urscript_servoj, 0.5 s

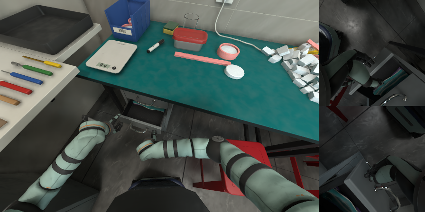R joints 64 15 -83 84 37 -99 -45, 493 5 437, 92 -14 -36, -36 5 -93, 0, tips 13 44 101, 21 38 104, 3 40 104. L joints 27 35 -20 124 53 -100 -128, 529 186 565, 85 -30 -42, 40 -15 91, 47, tips 13 -10 105, 18 -69 105, 4 -69 105. Torso joints 46. Base. Head -3 34. Camera 302 -3 1096, 49 -4 -87, -5 -100 2
servoj([1.1190, 0.2549, -1.4467, 1.4611, 0.6530, -1.7342, -0.7877]) # right
rq_move(255) # right
set_thumb([0.013, 0.044, 0.101]) # right
set_index([0.021, 0.038, 0.104]) # right
set_middle([0.003, 0.040, 0.104]) # right
servoj([0.4710, 0.6075, -0.3487, 2.1696, 0.9178, -1.7388, -2.2258]) # left
rq_move(107) # left
set_thumb([0.013, -0.010, 0.105]) # left
set_index([0.018, -0.069, 0.105]) # left
set_middle([0.004, -0.069, 0.105]) # left
set_torso([0.046])
set_base([0.000, 0.000, 0.0000])
set_head([-0.0504, 0.6010])

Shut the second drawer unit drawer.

servoj([1.1542, 0.2650, -1.4589, 1.3727, 0.5697, -1.6460, -0.7908]) # right
set_thumb([0.012, 0.040, 0.102]) # right
set_index([0.019, 0.040, 0.104]) # right
set_index([0.018, -0.070, 0.106]) # left
set_middle([0.004, -0.070, 0.105]) # left
set_base([0.000, 0.000, 0.0006])
set_head([-0.0515, 0.5983])
